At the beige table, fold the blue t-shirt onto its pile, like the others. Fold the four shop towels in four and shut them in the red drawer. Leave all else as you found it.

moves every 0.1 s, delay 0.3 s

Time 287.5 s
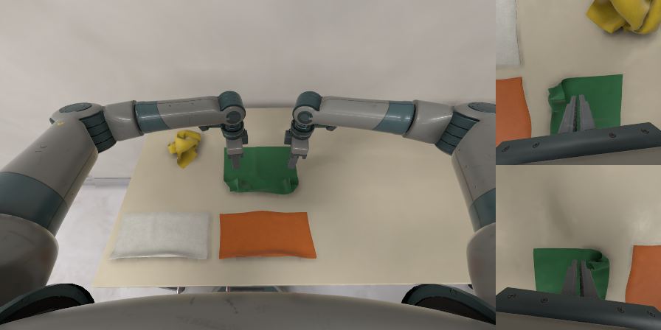C555 R543662358501600499490499401007e618577322 L492662358500600500488500599007e411585330 E500555

R498509492501497500497 L501509492
R500504485 L500504485500501499497
R501502479 L499502480500500500500
R501501473e509501494 L499501473
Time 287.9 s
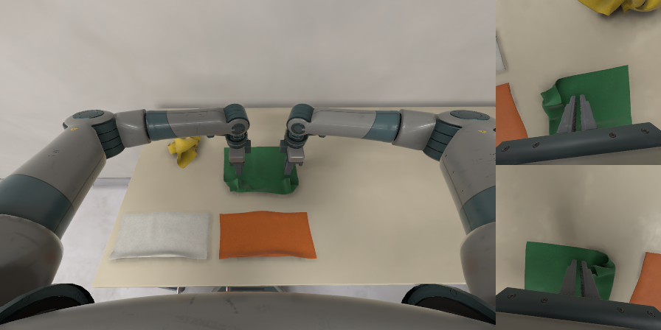C555 R541671358501600500500500400005e615582323 L494671358500600500499500600010e415589330 E500555

R502500468 L498500468
R502499465 L496500464
R503499463 L494499462
R504499463 L493499462
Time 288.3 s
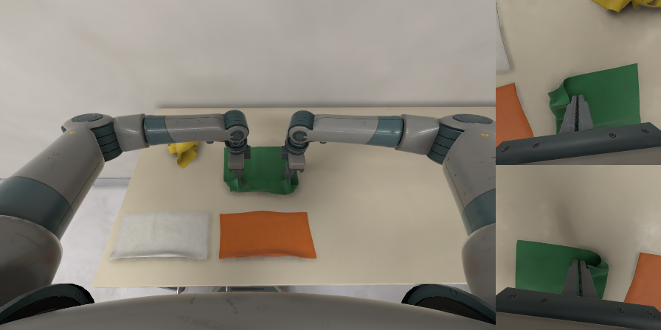C555 R541672352501600501501501400005e617584321 L494672352500600500499500600004e413591329 E500555

R504499462 L493498462
R506499462 L492499462
R506498461 L491499462
R506498462499500500497 L489499462
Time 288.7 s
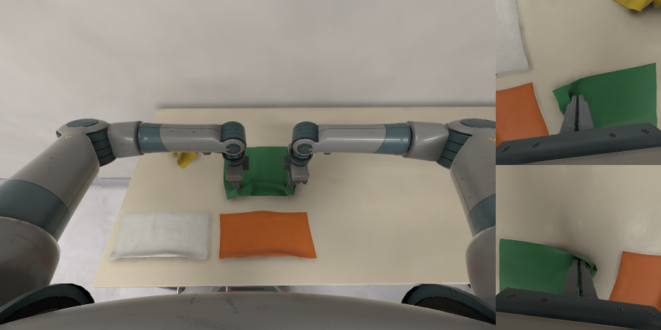C555 R543672342501600501501501400005e621584319 L493672341500600501499499600004e410593327 E500555

R507497463499500500504 L488497463500500500505
R507492467 L488491468e488498496
R508485473500500500506 L488484473499500500507
R507477481e511487497 L490477481
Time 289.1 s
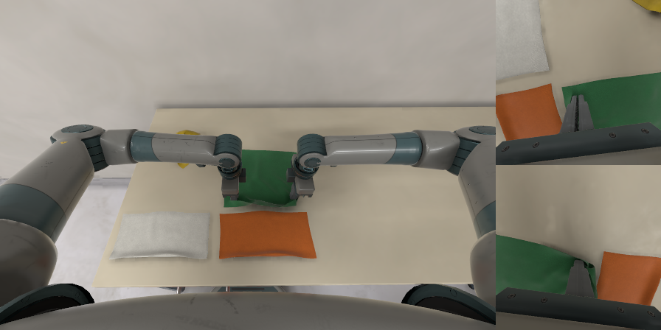C555 R545672331501600501500501400000e625586315 L490671330500600501499499600006e406595324 E500555

R506473489500500500510 L491474489499500500509
R504473497 L493473497
R502474505499500500509 L494475505500500500510
R501477513 L494477513
